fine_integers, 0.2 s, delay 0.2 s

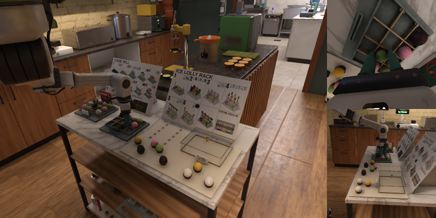R 730 331 860, 0 0 -100, 49 87 0, 37. Base. Camera 279 -555 1450, 55 69 -47, 77 -64 -4
73007,33098,86020,7974,30359,63,3702,0,0,0

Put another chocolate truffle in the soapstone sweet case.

73041,33017,86877,7939,30403,49,4589,-7,-3,0
